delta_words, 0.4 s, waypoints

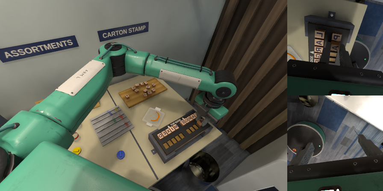R 599 251 -4, 0 100 0, 93 0 -37, 110. L 250 467 304, 1 100 0, 50 0 -86, 21. Base. Head 22 45. Camera 558, 0 71 70, 100 0 0

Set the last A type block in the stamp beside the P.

R right 0 tipaway 0 L down 21 tipaway 0 close 21 B500500500 E499500
